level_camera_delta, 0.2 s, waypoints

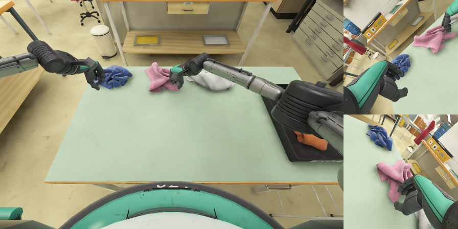R 24 527 523, -2 100 3, -60 -4 80, 27, tips 15 26 124, 21 68 125, 4 68 126, -13 69 121, -28 71 109. L -300 429 432, 0 100 0, -12 0 -99, 32, tips 15 -23 124, 21 -70 125, 4 -70 125, -12 -71 122, -27 -72 109. Base. Head 0 54. Camera 1371, 0 84 54, 100 0 0

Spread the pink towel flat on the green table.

R501502501501500500500t500500500i500499500m500499499r500500500l500500500 L500500500499500500501t500500500i500500500m500498500r500500500l499501501 B500500500 E500499
